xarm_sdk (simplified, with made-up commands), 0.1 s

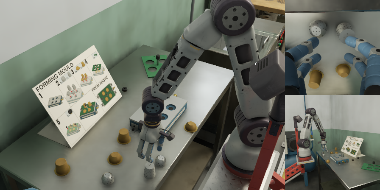R 588 166 91, 1 -1 -100, 0 100 -1, 47, tips 18 -32 146, 18 31 146, -18 32 146, -18 -32 146. Base. Camera 185 892 981, 42 -68 -60, -85 -52 0
arm.set_servo_cartesian([587.9, 166.4, 91.5, -179.5, 0.6, -180.0])
arm.set_gripper_position(319)
arm.move_thumb(18.4, -31.8, 146.1)
arm.move_index(18.4, 31.5, 146.2)
arm.move_middle(-18.4, 31.8, 146.4)
arm.move_ring(-18.4, -31.9, 146.4)
base.move(0.0, 0.0, 0.0)

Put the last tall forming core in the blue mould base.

arm.set_servo_cartesian([574.1, 196.8, 87.4, -179.9, 0.4, -180.0])
arm.move_thumb(18.4, -31.9, 146.1)
arm.move_index(18.4, 31.6, 146.1)
arm.move_middle(-18.4, 31.9, 146.3)
arm.move_ring(-18.4, -32.0, 146.3)
base.move(0.0, -0.2, 0.0)
